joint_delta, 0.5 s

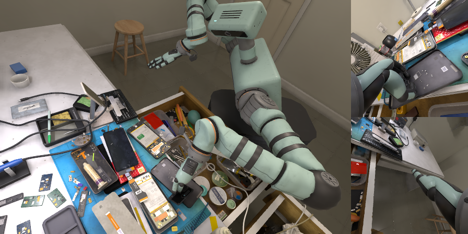R joints 153 44 -90 116 -123 99 -106, 505 34 834, -5 0 -100, 100 0 -5, 24, tips 46 87 62, 22 118 84, 3 128 86. L joints -48 80 82 138 101 -115 138, 397 501 761, 4 2 -100, -34 -94 -3, 8, tips 14 -25 90, 15 -54 91, 5 -36 62. Torso joints 11. Camera 460 755 1342, -3 -67 -74, -98 -11 14

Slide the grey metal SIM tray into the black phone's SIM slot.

R501500500499501501499501t500500500i501502498m500500501 L503496496499499506495493t500497500i501507500m500500500
